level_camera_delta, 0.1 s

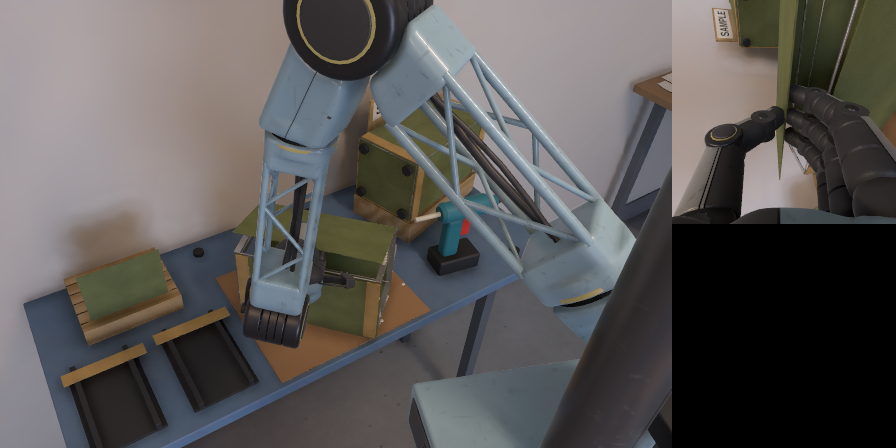R -37 774 831, 11 37 92, -8 93 -36, 0, tips 0 -10 175, 30 10 178, 0 10 177, -30 10 178. Base. Camera 986, 2 65 76, 100 -3 0

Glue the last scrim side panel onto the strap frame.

R502506502500501500500t500513494i500491496m500493497r500492496 B500500500
